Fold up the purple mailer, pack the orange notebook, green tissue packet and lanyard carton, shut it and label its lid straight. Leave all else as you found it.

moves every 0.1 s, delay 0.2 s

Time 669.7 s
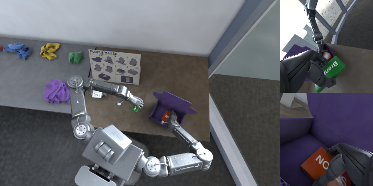C569 R560840323485598508539499592081t513488602i518589604m503587605r490584602l477580590e590755244 L495799338511599507412507547043t513491605i518435605m503435605r489436602l477438592e399741357

R481499509500497500500
R480499509500496500500
R482499508t499509503i500495502m500498501r500498500l500502499
R486499506t500503501i500499501m500499500r500499500l500501500
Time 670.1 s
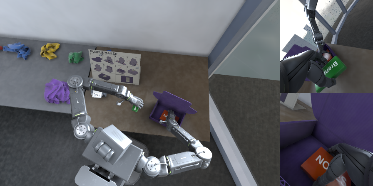C569 R556839326484598508537499593081t513488602i518589604m503587605r489584602l477580590e589756247 L495799338511599507412507547043t513491605i518435605m503435605r489436602l477438592e399741357

Rt501500500i500501500m500501500r500501500
Rt501500500i500502499m500502500r500502500
Rt501499500i500503498m500502500r500503500l500502499
Rt500498499i500503498m500503499r500503500l500502499
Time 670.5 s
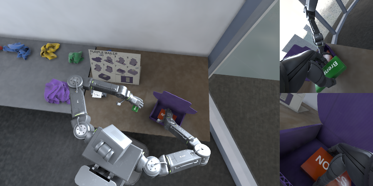C569 R552839328484598507534499594081t512486602i518589604m503587605r489585602l477581589e588757250 L495799338511599507412507547043t513491605i518435605m503435605r489436602l477438592e399741357

Rt500495498i500506496m500506497r500508498l500506497
Rt500493496i500509495m500509496r500511496l499512493
Rt500495497i500506496l500510494
Rt500498498i500502499
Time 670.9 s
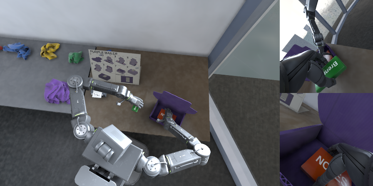C569 R551839328484598507534498594081t513483601i518593602m503591604r489590602l477584588e588757250 L495799338511599507412507547043t513491605i518435605m503435605r489436602l477438592e399741357

Rt500501500i500498501r500501499l500504497
hold
Rt500502500
hold
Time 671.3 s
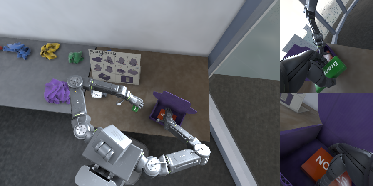C569 R551839328484598507534498594081t513479599i518598599m503598601r489598598l477594581e588757250 L495799338511599507412507547043t513491605i518435605m503435605r489436602l477438592e399741357

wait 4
R500481499e503486499 L520496496499501500500
R500462498e505476495 L541493494498503501500
R501447495e508468486 L560497491497504502500
R503444488e508466479 L570504489497503502500
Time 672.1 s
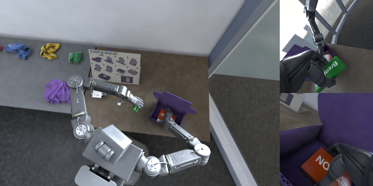C569 R551839328484598507534498594081t513482599i518597599m503598601r489598598l477595580e588757250 L495799338511599507412507547043t513491605i518435605m503435605r489436602l477438592e400741357

R507447473500499500500 L573512488497502502500
R511452458 L574516487498501503500
R517456449500501499500 L574519487498499503500
R523458448500504499500i500501500m500499500l500499500 L572523486499498504500e579515483
